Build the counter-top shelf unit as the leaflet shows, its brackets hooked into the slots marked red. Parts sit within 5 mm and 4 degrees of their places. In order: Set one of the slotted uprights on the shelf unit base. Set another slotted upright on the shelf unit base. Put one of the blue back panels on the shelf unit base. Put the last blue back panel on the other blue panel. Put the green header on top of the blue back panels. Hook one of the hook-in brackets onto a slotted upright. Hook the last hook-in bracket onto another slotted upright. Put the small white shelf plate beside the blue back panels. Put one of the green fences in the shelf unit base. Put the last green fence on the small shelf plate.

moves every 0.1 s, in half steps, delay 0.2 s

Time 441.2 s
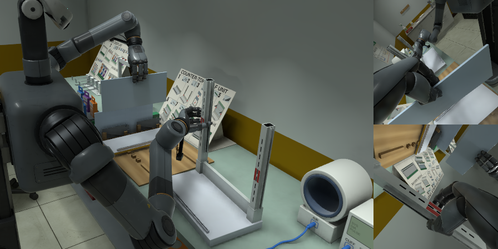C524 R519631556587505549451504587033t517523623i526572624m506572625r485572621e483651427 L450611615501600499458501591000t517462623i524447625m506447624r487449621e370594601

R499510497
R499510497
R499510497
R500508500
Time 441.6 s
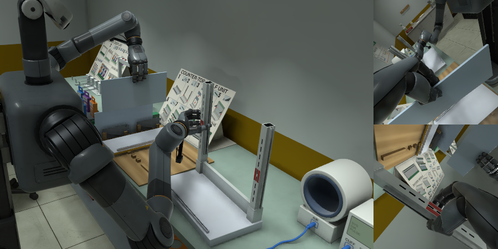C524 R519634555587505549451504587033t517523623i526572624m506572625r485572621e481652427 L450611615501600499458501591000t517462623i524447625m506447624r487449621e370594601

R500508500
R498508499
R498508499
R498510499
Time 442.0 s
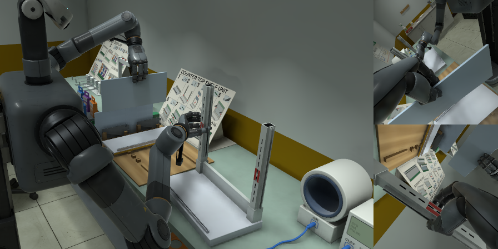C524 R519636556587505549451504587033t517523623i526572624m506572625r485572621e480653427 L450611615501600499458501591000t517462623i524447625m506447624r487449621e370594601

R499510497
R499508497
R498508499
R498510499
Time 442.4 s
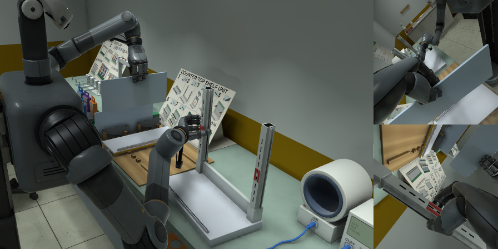C524 R519639556587505549451504587033t517523623i526572624m506572625r485572621e478654426 L450611615501600499458501591000t517462623i524447625m506447624r487449621e370594601

R498510499
hold
R499502497
Li498524487r500503498
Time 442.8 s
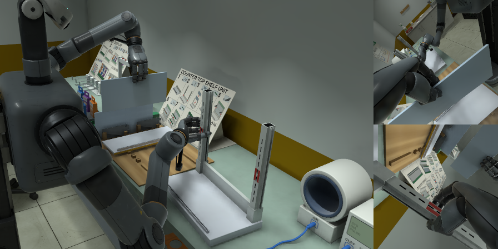C524 R519640556587505549451504587033t517523623i526572624m506572625r485572621e477655427 L450611615501600499458501591000t517462623i524447625m506447624r487449621e370594601

hold
R500498500
hold
hold
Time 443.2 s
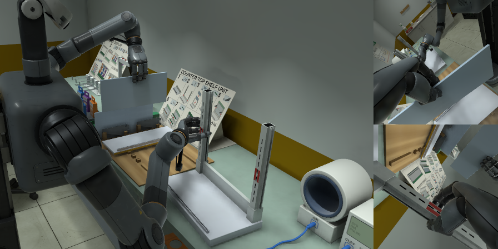C524 R519640556587505549451504587033t517523623i526572624m506572625r485572621e477655427 L450611615501600500458501591000t517462623i524447625m506447624r487448620e370594601

R499498497
hold
R500498500
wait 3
R498500499t502522494i499488497m500493498r500497500
Rt500504500i500498500m500499500r500499500
Rt500499500i500501500m500501500r500501500
Rt500499500i500501500m500501500r500502500 Lm500506497r500503499
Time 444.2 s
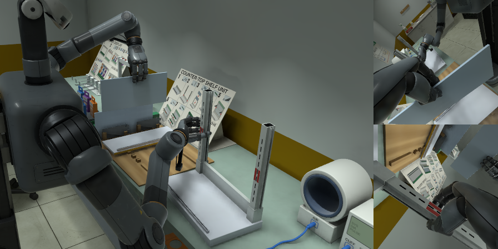C524 R519640556587505549451504587035t517521624i526573625m506572625r485572621e477655427 L450611615501600500458501591000t517462623i524447625m506447624r487448620e370594601

Rt500499500i500502500m500502500r500503500
Rt500498500i500502500m500503500r500503500
Rt500492500i501507500m500508500r499507500
Ri501508500r500505500
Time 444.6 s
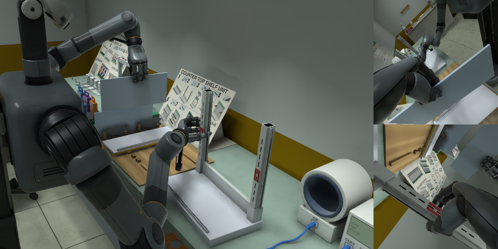C524 R519640556587505549451504587039t517519624i526575625m506575625r485575621e477655427 L450611615501600500458501591000t517462623i524447625m506447624r487448621e370594601

Rt500495500i500505500m500503500
Rt500499500i500500499
Ri500498500
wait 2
R492500493 L509492489500496500500
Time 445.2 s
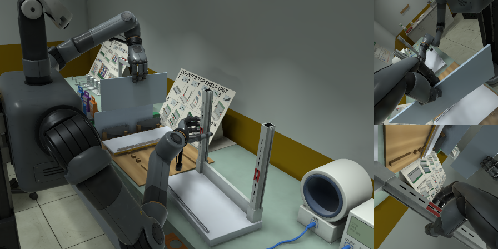C524 R519640556587505549451504587050t517513624i527580625m506580625r484580621e477655427 L450611615501600500458501591000t517462623i524447625m506447624r487448621e370594601

R482500487 L520484477500490500500
R470498480 L534472462500484500500
R460496469502500501500 L548460447500478500500
R463494445500500507500 L560452433498472499500
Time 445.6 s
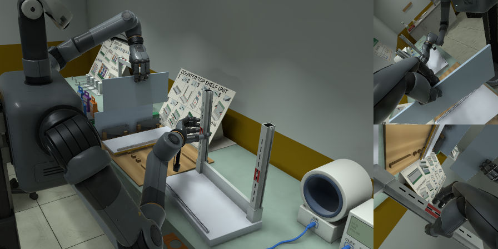C524 R514640553587505549451504587050t517513624i527580625m506580625r484580621e475656424 L455607609500600500450501586000t517462623i524447625m506447624r487448621e371593601

R471490420497502517500 L567444426498468499500
R493486398495504527500 L571438423499466497500
R513482387495506536500 L571438423499466497500
R525480383493506543500 L573438424498466499500
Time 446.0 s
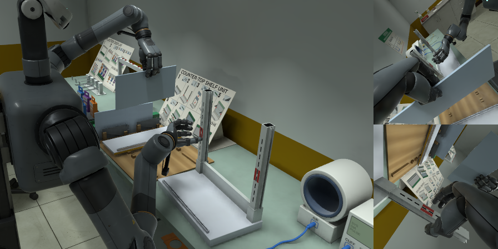C524 R510639534586519547453498588050t517513624i527580625m506580625r484580621e473653409 L470595593501600499430501572000t517462623i524447625m506447624r487448621e377591602

R530480390492506544500 L570438430498466499500e557474501
R528482414495506539500e521402413 L556450445499472497500
R524484440497504533500e538368425 L541462459499480497500
R521486452497504528500e541330434 L531468467499484497500
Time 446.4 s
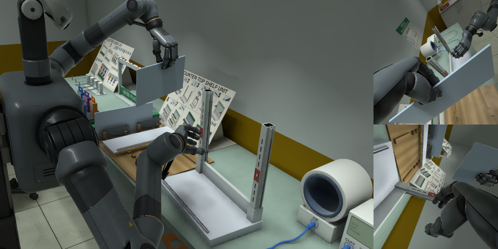C524 R515636514579543543458489590050t517513624i527580625m506580625r484580621e477635386 L482585580501600499417501556000t517462623i524447625m506447624r487448621e389586602

R521488452498504527500e517336447 L532472470499484497500
R520490454499504525500e494378464 L529474471500486500500
R520492458499504521500e483414474 L526476471500488500500
R518492462500504519500 L524478475501488498500
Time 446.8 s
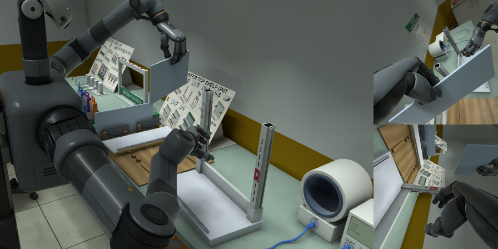C524 R520634503570559540463481591050t517513624i527580625m506580625r484580621e481602374 L489579573501600498411502546000t517463623i524447625m506447624r487448621e396583601

R516492465500502519500 L523478477501488498500
R515492467501502517500 L521478476498488499500
R518492466500504516500 L523480477498488499500
R514492469500502516500 L520480477500490500500
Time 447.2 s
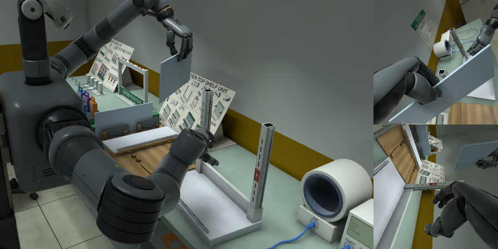C524 R523632495562568540468475592050t517513624i527580625m506580625r484580621e476587371 L494574567502600498407502537000t517463623i524447625m506447624r487448621e403580600

R511494474501500514500 L517484480500492500500
R508494479500502512500 L516486484501492498500
R507494481501502510500 L515488486501492498500
R507494481501500510500e490490497 L514488485500492500500
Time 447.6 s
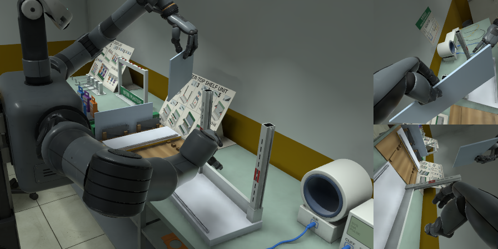C524 R526631488555574539473472592050t517513624i527580625m506580625r484580621e472576371 L499571563502600499405503531000t517463623i524447625m506447624r487448621e408578598

R509494477501500510500e490498494 L515486483500492500500
R511494474501502510500 L516488481500492500500
R511496474501502510500 L515486483501492498500
R510494476501502510500 L514486485501492498500
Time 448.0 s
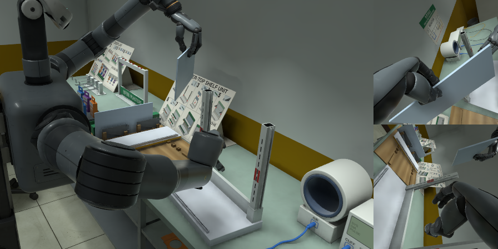C524 R528630483549578539476468592050t517513624i527580625m506580625r484580621e470574370 L502568559502600499403502524000t517463623i524447625m506447624r487448621e412576596

R511492474502502513500 L517486482498490499500
R522486443503502523500 L539476462498480499500
R534478404506504534500e460534469 L565462436500466500500
R536476380506506536500e455552466 L580460415501460498500
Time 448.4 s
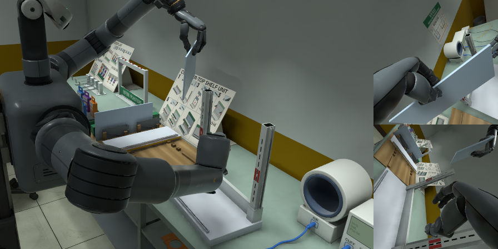C524 R530628476541582540481465592050t517513624i527580625m506580625r484580621e466576367 L507565555503600498401503515000t516463623i524447625m506447624r487448621e418573593

R534476376507506535500e461556472 L585468408501458498500
R528476377508504533500e468558479 L582482412501458498500
R523476383508504530500e478560487 L580496420499458497500
R517480396507502527500e486538492 L571510431499460497500
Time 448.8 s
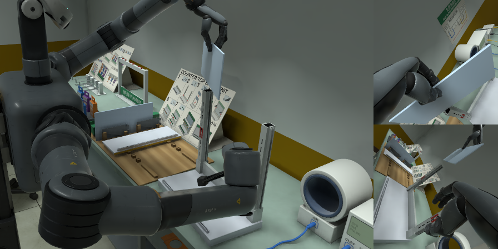C524 R536623449521587545495455589050t517513624i527580625m506580625r484580621e457588361 L525559536503600499401503484000t516463623i524447625m506447624r487448621e435561576

R512484412506502522500 L562518439502466497500
R509488433504502516500 L545516455502476497500
R507490457503502511500 L527510470499486497500
R501494482 L512506488499492497500
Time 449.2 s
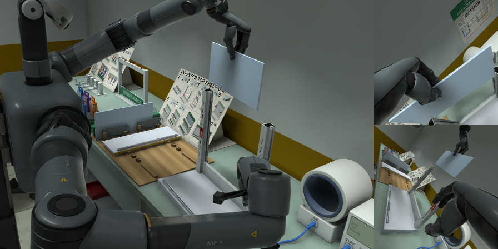C524 R538620429507587549505450587050t517513624i527580625m506580625r484580621e454593360 L539562522504600500408504460000t516463623i524447625m506447624r487447621e446558558

R499496497
hold
R499498502
hold
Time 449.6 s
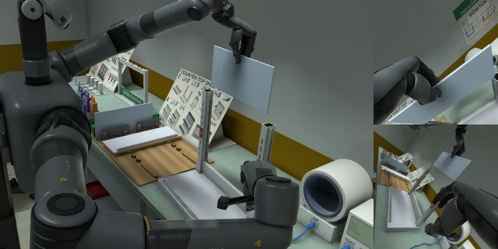C524 R538619427505587549506450587050t517513624i527580625m506580625r484580621e455592360 L540563521505600500410505457000t516463623i524447625m506447624r487447621e447558556

hold
L498498499i498523488r500504498
R499500502
L498498499
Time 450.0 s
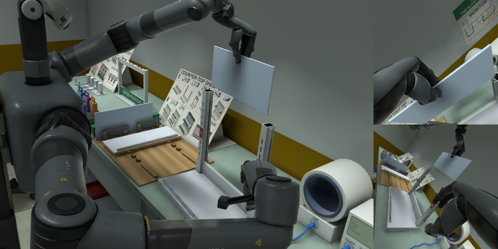C524 R539619427505587549506450587050t517513624i527580625m506580625r484580621e455592360 L540563521505600500410505457000t516463623i524447625m506447624r487448621e447558556

hold
hold
hold
L498504499502500504500
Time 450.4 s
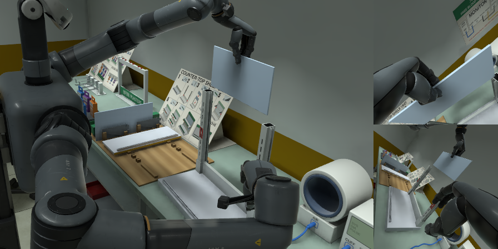C524 R539620427505587549506450587050t517513624i527580625m506580625r484580621e455592360 L540563520505600500410505457000t517463623i524447625m506447624r487448621e447558556

L497510498504500505500
L498512499503500502500
L498512499
L498510499502500501500
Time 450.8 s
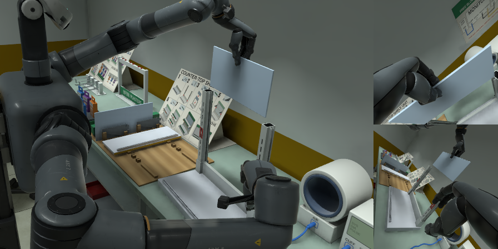C524 R539620427505587549506450587050t517513624i527580625m506580625r484580621e455592360 L540565520503600502410504457000t517463623i524447625m506447624r487448621e448558555

L499508502
hold
hold
hold
